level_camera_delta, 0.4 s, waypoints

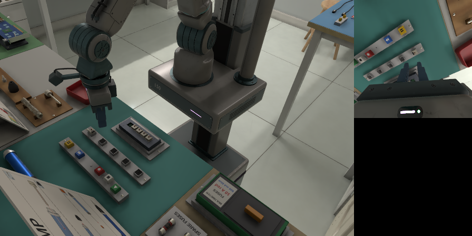R -166 546 578, -1 100 0, -38 0 93, 22. Camera 610, 5 67 74, 100 -7 0

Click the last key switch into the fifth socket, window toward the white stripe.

R471514497500458499500
